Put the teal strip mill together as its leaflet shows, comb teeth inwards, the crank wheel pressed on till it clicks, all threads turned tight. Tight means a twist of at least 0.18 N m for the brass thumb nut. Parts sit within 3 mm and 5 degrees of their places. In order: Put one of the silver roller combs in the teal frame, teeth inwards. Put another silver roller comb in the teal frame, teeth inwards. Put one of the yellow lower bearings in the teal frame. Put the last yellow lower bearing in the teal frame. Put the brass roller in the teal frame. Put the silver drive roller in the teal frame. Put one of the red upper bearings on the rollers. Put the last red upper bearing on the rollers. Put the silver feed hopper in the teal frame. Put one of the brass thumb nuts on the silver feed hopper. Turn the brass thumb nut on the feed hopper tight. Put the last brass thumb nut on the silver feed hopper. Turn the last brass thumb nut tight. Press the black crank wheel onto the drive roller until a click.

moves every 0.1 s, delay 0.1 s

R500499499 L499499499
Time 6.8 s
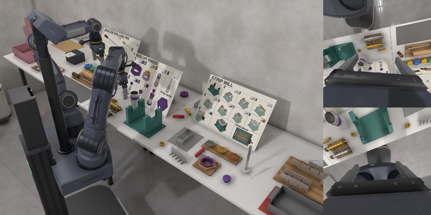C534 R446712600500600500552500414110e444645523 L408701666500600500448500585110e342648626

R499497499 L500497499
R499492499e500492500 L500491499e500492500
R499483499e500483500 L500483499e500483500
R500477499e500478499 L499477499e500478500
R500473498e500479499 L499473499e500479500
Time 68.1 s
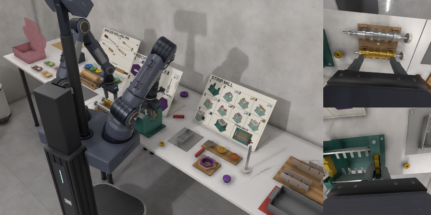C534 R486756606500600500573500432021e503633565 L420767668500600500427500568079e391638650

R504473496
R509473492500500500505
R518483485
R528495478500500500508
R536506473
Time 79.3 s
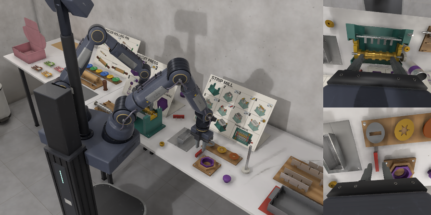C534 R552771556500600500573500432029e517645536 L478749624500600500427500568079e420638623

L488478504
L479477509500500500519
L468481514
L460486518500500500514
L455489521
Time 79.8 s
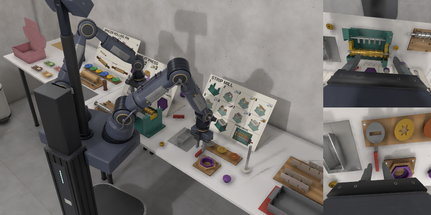C534 R552771556500600500573500432029e517645536 L467738629500600500427500568104e408631624

L452491522
L453496521500500500500
L455503520
L457513520
L459520519
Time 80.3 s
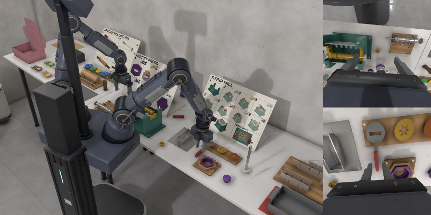C534 R552771556500600500573500432029e518645536 L442737641501600500427500568104e387625628

L459526519
L459530518
L461532518
L462531517
L466530515
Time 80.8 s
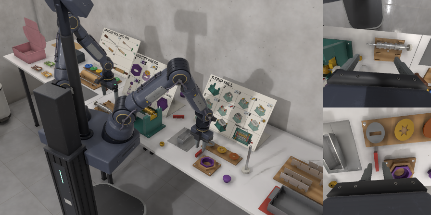C534 R552771556500600500573500432029e518645536 L421753651500600500427500568104e383627635

L472528512
L481524508
L488519505
L494512502
L497506500
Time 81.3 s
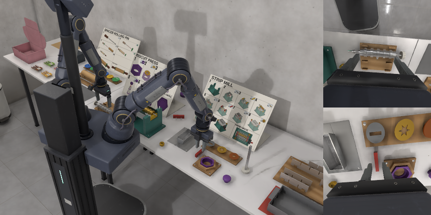C534 R552771556500600500573500432029e518645536 L410765656500600500427500568104e387633645

L499502500
hold
hold
hold
L499501500
L498503500
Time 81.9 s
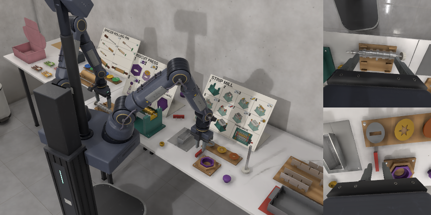C534 R552771556500600500573500432029e518645536 L410767657500600500427500568104e388634646

L498505500
L499505500
L499505500
L499505499
L499505499
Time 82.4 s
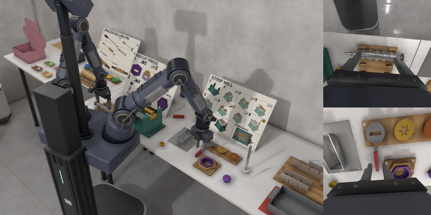C534 R552771556500600500573500432029e518645536 L410770657500600500427500568104e391636648

L499505500
hold
L499500500
hold
hold
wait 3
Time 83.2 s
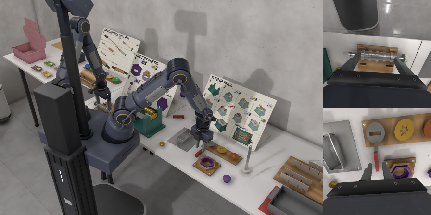C534 R552771556500600500573500432029e518645536 L410771657500600500427500568104e392637648

L499500499500500500460
L499500499500500500460
L499500500500500500460
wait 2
L499500499500500499490
L499500499500500499490
L499500499500500500490
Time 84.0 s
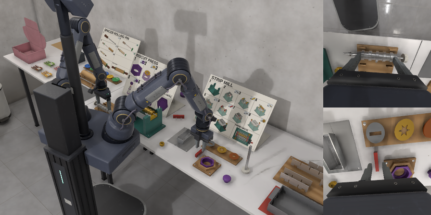C534 R552771556500600500573500432029e518645536 L410771657500600500427500568097e392637648

hold
hold
hold
hold
L499497500
L499493500
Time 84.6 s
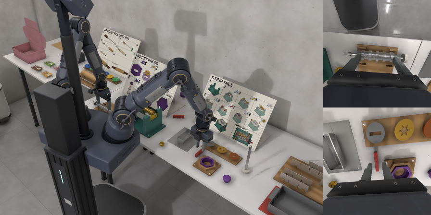C534 R552771556500600500573500432029e518645536 L410771657500600500427500568097e392637648

L499485500
L499477499
L499468499
L500462499
L504459497
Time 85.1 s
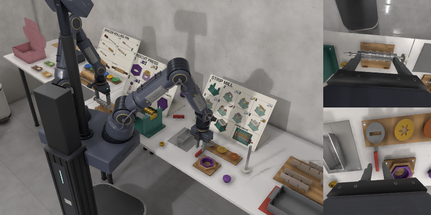C534 R552771556500600500573500432029e518645536 L410760657500600500427500568097e383631642

L509459493
L518461488
L526464484
L532469480
L535472478
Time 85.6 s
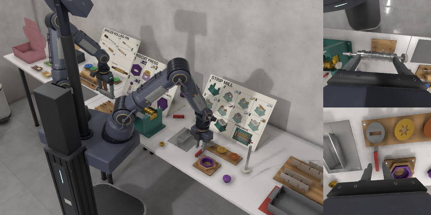C534 R552771556500600500573500432029e518645536 L419739651500600500427500568097e370623629

L537472477
L537474476
L538480476
L539487475
L540497475
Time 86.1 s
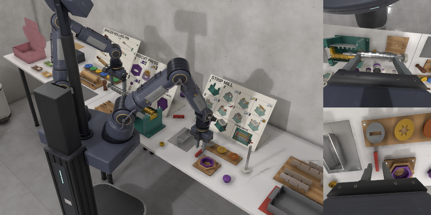C534 R552771556500600500573500432029e518645536 L440726638500600500426500568097e376622625

L541506474
L540511475
L540514475
L536516477
L532517479
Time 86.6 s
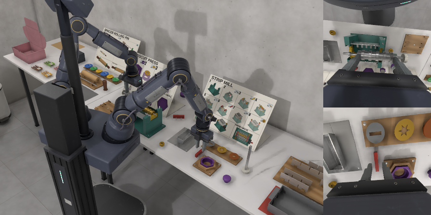C534 R552771556500600500573500432029e518645536 L463732623500600500427500568097e397626623

L522517486
L513517491
L505515497
L500512500
L498508500
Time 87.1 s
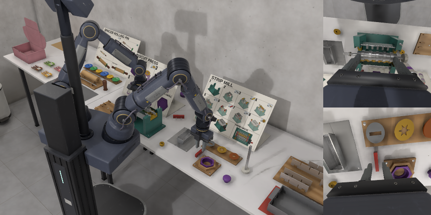C534 R552771556500600500573500432029e517644536 L472742618500600500427500568097e412632621

L499504500
L499501500
hold
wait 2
L498500499
L498501500
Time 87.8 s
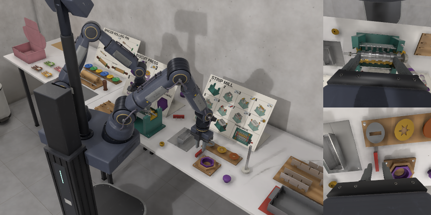C534 R552771556500600500573500432029e517645536 L472744618500600500427500568097e414633621

L499503500
L499504500
L499504500
L498504500
L498504499
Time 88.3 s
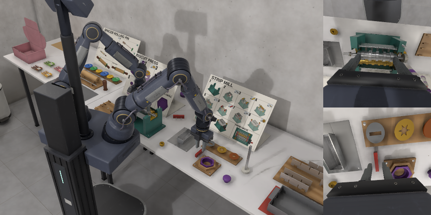C534 R552771556500600500573500432029e517645536 L472746618500600500427500568097e415634621

L499504499
L499503500
L499503500
L498504500
L498504500
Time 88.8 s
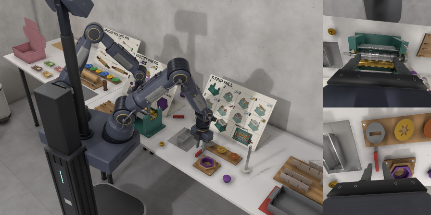C534 R552771556500600500573500432029e517645536 L472749618500600500427500568097e417635621

L499503500
hold
hold
L498499499500500500510
L498499499500500500505
hold
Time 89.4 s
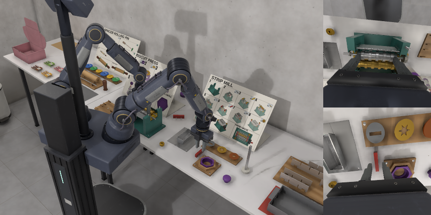C534 R552771556500600500573500432029e517644536 L472751618500600500427500568097e418636621

hold
hold
hold
L499500500
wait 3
R499502500 L499496500
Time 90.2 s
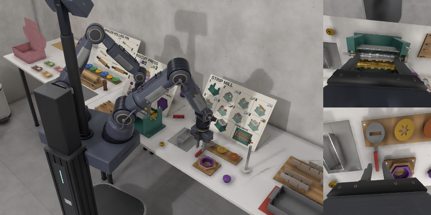C534 R552771556500600500573500432029e517645536 L472751618500600500427500568102e418636621

R498505501 L498492500
R498509501 L498485500500499499500
R498512500 L496480501500497500500
R499510500 L490479506500491500500
R499505501500500500471 L484481512500483500500
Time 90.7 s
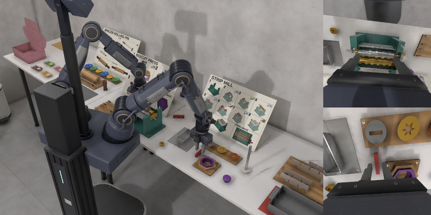C534 R551776556500600500573500432029e520647537 L471744619500600500424500565102e414633621

R498502500 L475485519500474500500
L469490524500468500500
L466494527500464500500
L466496527500462500500
L465497528500462500500
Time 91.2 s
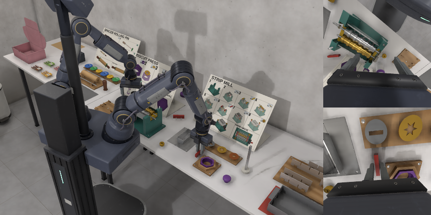C534 R551777556500600500573500432012e521649537 L457738631500600500401500514102e401627620

L464497528500462500500
L464496528500462500500
L464496528500462500500
L464496528500461500500
L465497528500462501500
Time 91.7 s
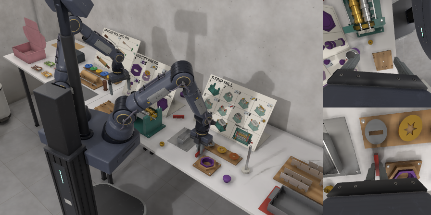C534 R551777556500600500573500432011e521649537 L438737647501600500418501443102e390623620

L464497528500462501500
L464496528501462500500
L465496527501463500500
L467497525500465500500
L474498521500472500500
